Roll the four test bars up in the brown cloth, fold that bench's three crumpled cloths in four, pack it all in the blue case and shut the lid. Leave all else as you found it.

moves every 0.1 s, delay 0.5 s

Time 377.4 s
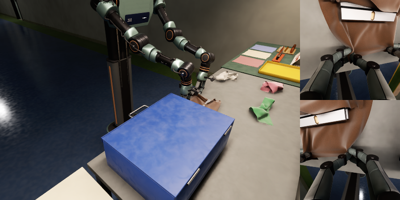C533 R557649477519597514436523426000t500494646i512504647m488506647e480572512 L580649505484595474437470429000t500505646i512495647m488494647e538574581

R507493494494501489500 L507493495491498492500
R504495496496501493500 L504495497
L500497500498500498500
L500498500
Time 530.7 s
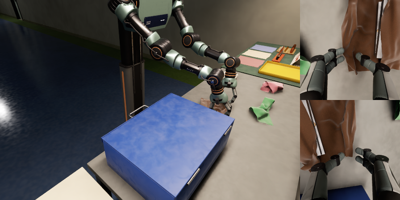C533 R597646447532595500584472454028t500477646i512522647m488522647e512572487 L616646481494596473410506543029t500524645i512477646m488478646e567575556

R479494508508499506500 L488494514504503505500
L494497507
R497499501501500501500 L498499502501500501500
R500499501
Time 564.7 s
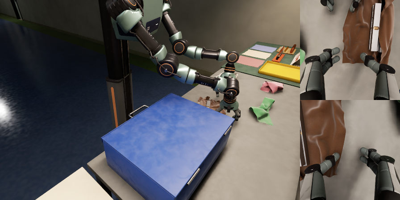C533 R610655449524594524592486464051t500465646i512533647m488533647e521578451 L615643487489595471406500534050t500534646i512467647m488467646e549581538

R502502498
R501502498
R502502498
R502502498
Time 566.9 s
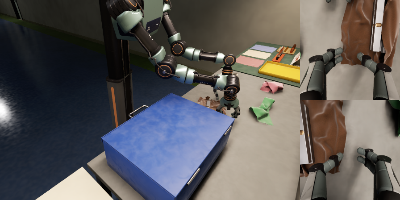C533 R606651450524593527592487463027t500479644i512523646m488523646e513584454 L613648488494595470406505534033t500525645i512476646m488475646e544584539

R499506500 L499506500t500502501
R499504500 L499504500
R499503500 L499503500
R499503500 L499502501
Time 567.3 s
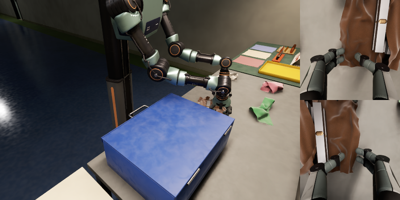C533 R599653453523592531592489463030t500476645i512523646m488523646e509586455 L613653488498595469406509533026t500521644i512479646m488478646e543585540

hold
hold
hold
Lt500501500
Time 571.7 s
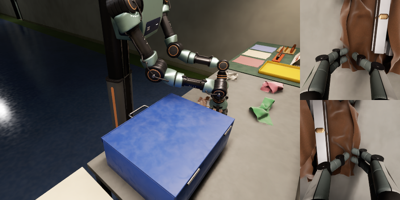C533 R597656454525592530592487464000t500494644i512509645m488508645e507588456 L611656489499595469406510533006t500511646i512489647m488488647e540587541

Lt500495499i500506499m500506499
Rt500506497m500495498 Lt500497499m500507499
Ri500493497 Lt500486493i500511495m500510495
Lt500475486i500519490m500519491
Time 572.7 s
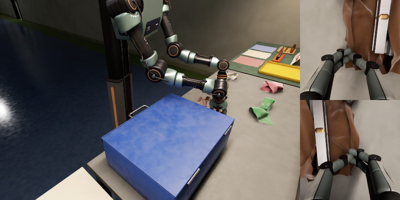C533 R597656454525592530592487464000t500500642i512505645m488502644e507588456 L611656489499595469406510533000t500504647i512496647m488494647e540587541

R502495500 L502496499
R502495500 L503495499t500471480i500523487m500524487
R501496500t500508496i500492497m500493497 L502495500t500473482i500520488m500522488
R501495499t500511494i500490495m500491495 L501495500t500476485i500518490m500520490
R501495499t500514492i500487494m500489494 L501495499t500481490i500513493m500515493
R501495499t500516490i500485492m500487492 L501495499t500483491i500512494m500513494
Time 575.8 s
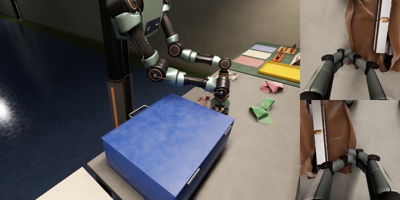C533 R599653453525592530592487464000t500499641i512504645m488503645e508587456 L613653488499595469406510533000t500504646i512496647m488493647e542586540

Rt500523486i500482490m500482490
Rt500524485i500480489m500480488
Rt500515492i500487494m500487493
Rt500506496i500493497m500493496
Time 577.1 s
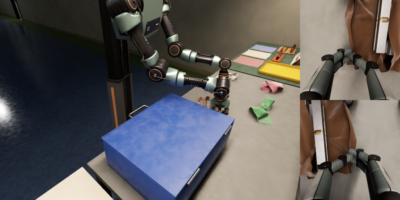C533 R599653453525592530592487464000t500498641i512506645m488505646e508587456 L613653488499595469406510533000t500504646i512496647m488493647e542586540

Rt500515491i500487494m500487493
Rt500507496i500494497m500493497
Rt500501500i500499500m500498500
Rt500495502i500503501m500503501
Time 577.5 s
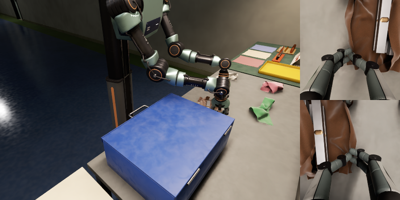C533 R599653453525592530592487464000t500499640i512504644m488503645e508587456 L613653488499595469406510533000t500504646i512496647m488493647e542586540

Rt500493503i500505502m500504502
Rm500504501
Rt500493502i500505501m500505501 Lt500486492i500510495m500511495
R500498501501500501500t500488502i500509501m500510501 L498498500t500499497i500498498m500500498
R501498501501500502500t500482502i500514501m500516501 L497498500500500501500t500514499i500485499m500488499
R501498501501500502500t500483502i500515501m500516501 L497499500t500519500i500481500m500484500
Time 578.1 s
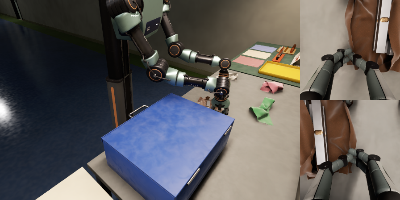C533 R599653453525592530592487464000t500498641i512505645m488504646e508587456 L613653488499595469406510533000t500504646i512496647m488493647e542586540

R501498501501499502500t500489501i500510500m500511500 L498499500500500501500t500520500i500482500m500484500
R500498501501499502500m500505500 L497499500501500501500t500510500i500490500m500491500
R500498501501500502500t500499500 L497498500i500497500
R501498501501500502500 L497498499500500501500
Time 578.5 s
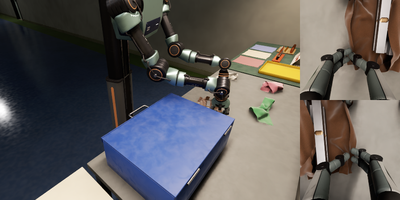C533 R600653453523592531592489463012t500485644i512514647m488514647e509586455 L612653488498595469406509533000t500507645i512493646m488492646e542586540

Rm500500499 L497499500
Rt500501500 L498499500
Ri500499500m500499500
Rm500499500
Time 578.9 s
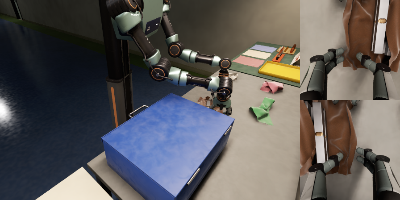C533 R600653454520592532593492464032t500475645i512524647m488524647e512585454 L612653488497595470406508533031t500525645i512477646m488477646e542586540

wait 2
R499501501 L499501500
R499503501 L499503501
R499504501 L499504501
R499503500 L499503501
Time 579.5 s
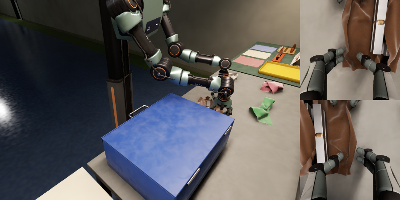C533 R600653454519592533593493464031t500475645i512523647m488523647e513584454 L611653488496595470406507533031t500525646i512477646m488477646e542586539

R499503500 L499503500
R499503500 L499503500
R499502500
L500500501
hold
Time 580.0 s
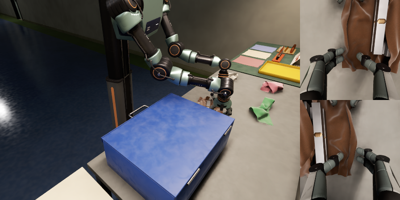C533 R600654454519592533593493464031t500475645i512523647m488523647e513584454 L611655488496595470406507533031t500525646i512477646m488477646e542586540

hold
Ri500499500m500499500 Lt500499500
Rt500504501i500494500m500495500 Lt500495500i500504500m500504500
hold
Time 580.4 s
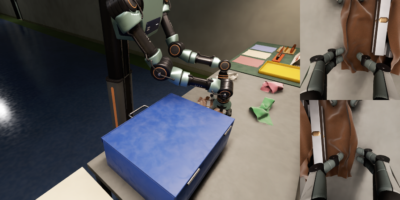C533 R601656454519592533593493464031t500475645i512523647m488523647e513584453 L611656487496595470406507533031t500525646i512477646m488477646e542585540

Rt500504500i500494500m500495500 Lt500495500i500504500m500504500
Rt500506500i500494500m500495500 Lt500495500i500504500m500504500
Rt500506500i500494500m500495500 Lt500495500i500504500m500504500
Rt500505500i500494500m500495500 Lt500495500i500504500m500504500
Rt500506500i500494500m500495500 Lt500495500i500504500m500504500
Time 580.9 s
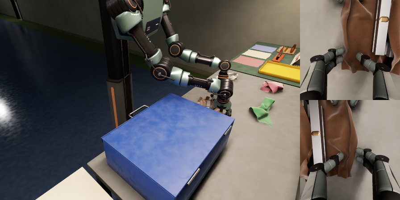C533 R601656454519592533593493464025t500478646i512519647m488520647e513584453 L611656488496595470406507533025t500521646i512480646m488479646e543585540

Rt500506500i500494500m500495500 Lt500495500i500504500m500504500
Ri500494500m500494500 Lt500495500i500504500m500504500
Rt500506500i500494500m500494500 Lt500495500i500505500m500505500
Rt500506500i500494500m500494500 Lt500495500i500505500m500505500
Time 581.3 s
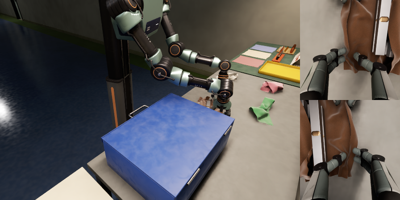C533 R600656454519592533593493464012t500484646i512513647m488515647e513584453 L611656488496595470406507533015t500516645i512484646m488483646e543585540

Rt500506500i500494500m500494500 Lt500495500i500505500m500505500
Rt500506500m500494500 Lt500495500i500505500m500505500
Rt500502499i500497499m500498499 Lt500495500i500505500m500505500
Rt500515493i500487494m500489495 Li500505500m500505500
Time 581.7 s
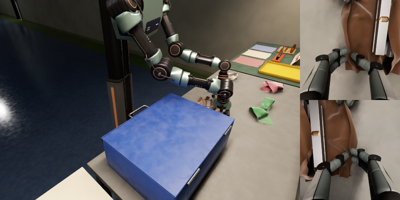C533 R601656454519592533593493464000t500490646i512506647m488509647e513584453 L611656488496595470406507533004t500510646i512488646m488488646e543585540

Rt500525484i500479488m500480489 Lt500496499i500506499m500506499
Rt500531479i500474484m500475486 Lt500498499i500507499m500507499
Lt500491496i500507497m500507497
Rt500521486i500481489m500483490 L498500500t500483491i500512494m500512494
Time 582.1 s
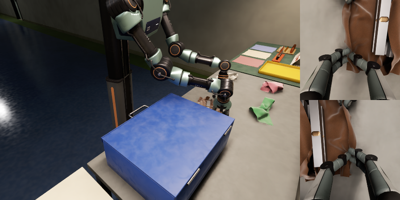C533 R601656454520592533593493464000t500494647i512503648m488504648e513584453 L611656488496595470406507533000t500505646i512493647m488492647e543585540

Rt500512493i500489495m500491495 Lt500475486i500518490m500517491
Rt500515491i500487493m500488494 Lt500474485i500519490m500518490
Rt500518488i500485491m500486492 Lm500519490
Rt500521485i500482489m500483490 Li500519490
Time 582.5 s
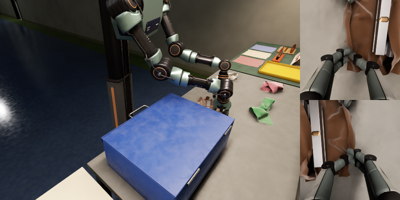C533 R600656454519592533593493464000t500503642i512496645m488498644e513584453 L611656488496595470406507533000t500507647i512495648m488494648e543585540

Rt500523483i500480487m500481488 Lt500474484m500520490
Li500520489
Lt500473483m500521489
Ri500481488m500482489 Li500521489
Lt500472482i500521488
Li500522488m500522488
Lt500471482
Lt500471481m500523488
Lt500470480i500523487
Lm500524487
Lt500469480
Lt500469479i500524486
Lm500525486
Lt500468478i500525486
hold
hold
hold
Li500524486
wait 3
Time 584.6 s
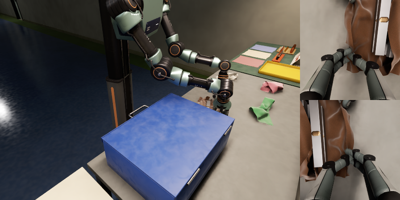C533 R600656454519592533593493464000t500503643i512496645m488498644e513584453 L611656488496595470406507533000t500504646i512496647m488494647e542585540

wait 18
R501498500 L501498500
R502497499 L502498499
R503497499 L504497499t500470480i500522487m500524487
R503498499 L504497499t500475485i500518490m500519490
R503497499 L503496499t500481489i500513493m500515493
R503496498 L502497499t500483491i500512494m500513494
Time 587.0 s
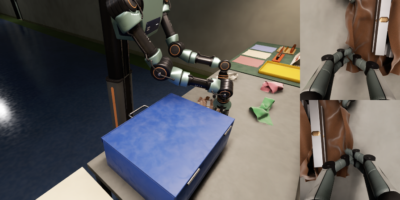C533 R600656454519592533593493464000t500503643i512496645m488498644e514584453 L611656488496595470406507533000t500504646i512496647m488494647e543585540

R502497499t500492503i500508502m500506502 L503497499
R503497499m500507503 L504497499
R503497499t500492502i500508502 L504496499
R503497499i500506502m500505502 L503497499
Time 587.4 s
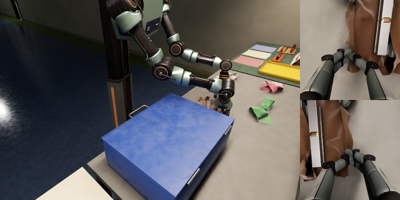C533 R602655453519592533593493464000t500503643i512496645m488498644e515583452 L613655487496595470406507533000t500504646i512496647m488494647e545584539

Ri500506502
R500498500t500494502
hold
Rt500494501
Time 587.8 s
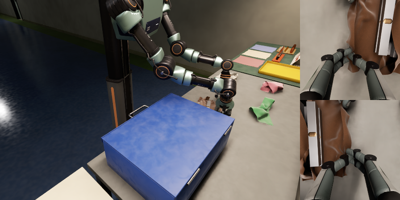C533 R604654453519592533593493464000t500500643i512499645m488501646e517581451 L614655486496595470406507533000t500504646i512496647m488494647e546583539

hold
hold
R497497500t500495501i500506502
R494495499t500490502i500511503m500510502
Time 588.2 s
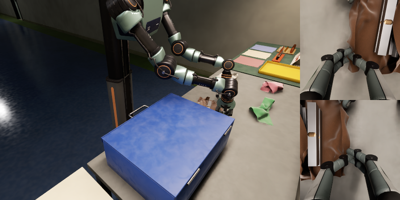C533 R605654452519592533593493464000t500500642i512500645m488501645e518581451 L615654486496595470406507533000t500504646i512496647m488494647e547583539

R492495498499500500500t500478503i500523504m500522503
R492496498t500469503i500529504m500533503
R492498500499500500500t500469503i500531503m500528502
R492498500499500500500t500483501i500519500
R492498500499500500500i500510499
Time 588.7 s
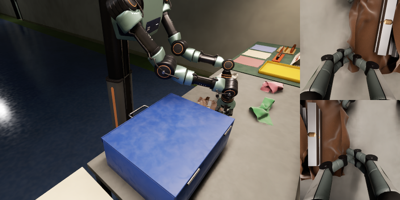C533 R604653452519592533593493464000t500499641i512499644m488500645e517582451 L615654486496595470406507533000t500504646i512496647m488494647e547583539

R493498499498500500500t500499500i500503499m500502499
R492498499t500501500i500500499m500500499
R491498499499500499500m500499499
R492498499498500499500i500499500
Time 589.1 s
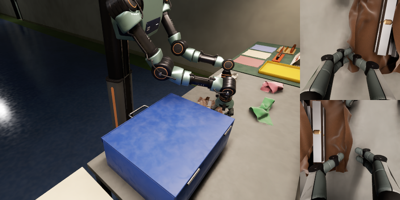C533 R601652452519593532593493464043t500469644i512528648m488530648e513584453 L615654486496595470406507533000t500504646i512496647m488494647e547583539

R492499500t500501501i500499500m500499500
R492499500499501500500
R492500499499501500500m500499500
Rt500501500
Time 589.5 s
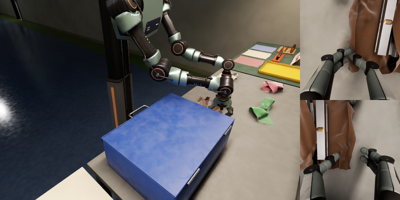C533 R598652451520593530593492464050t500465645i512533647m488533647e510586454 L615654486496595470406507533000t500504646i512496647m488494647e547583538

R498499500t500501500i500499500
hold
Rt500501500i500499499
hold
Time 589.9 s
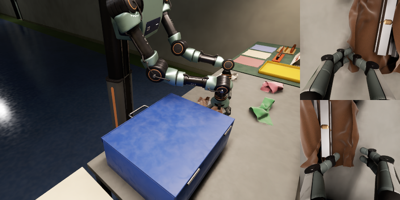C533 R595652451520594528593491464049t500466645i512532647m488532647e506588456 L615654486496595470406507533000t500504646i512496647m488494647e547583538

hold
R499502501
R499504501
R499506500
R499506500
R499506500
R499505500
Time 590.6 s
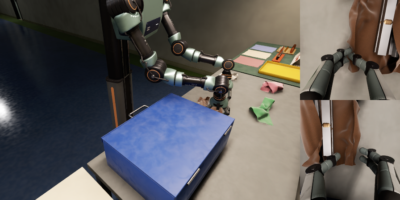C533 R595652450521594527593490464047t500468645i512531646m488532647e506588456 L615654486496595470406507533000t500504646i512496647m488494647e547583538

R499503500
hold
hold
hold
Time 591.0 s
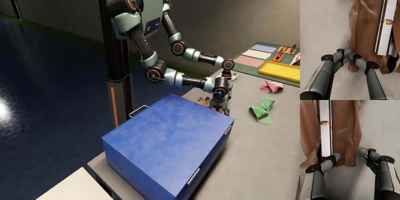C533 R595655450521594527593490464047t500468645i512531646m488532647e506588455 L615654486496595470406507533000t500504646i512496647m488494647e547583538

hold
hold
hold
hold
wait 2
